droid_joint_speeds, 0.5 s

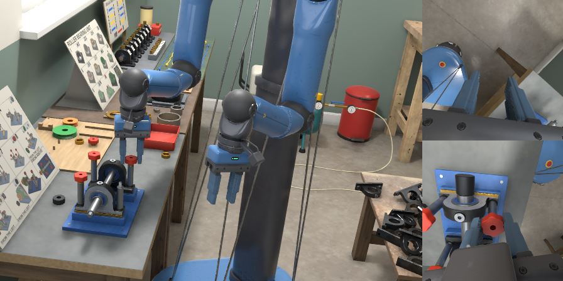R joints -22 2 105 0 -107 145, 415 -78 131, 0 0 -100, -84 54 0, 35. L joints 10 -4 120 0 -108 -119, 419 276 179, 13 2 -99, 94 -32 12, 40. Torso joints 781. Base. Camera 1267 1032 832, -66 -63 -41, -72 69 9

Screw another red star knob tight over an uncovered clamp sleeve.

[0.01, 0.00, 0.00, 0.00, 0.00, -0.49, 0.47, 0.00, 0.00, 0.00, 0.00, 0.00, 0.00, 0.57, 0.000, 0.000, 0.000, 0.000]
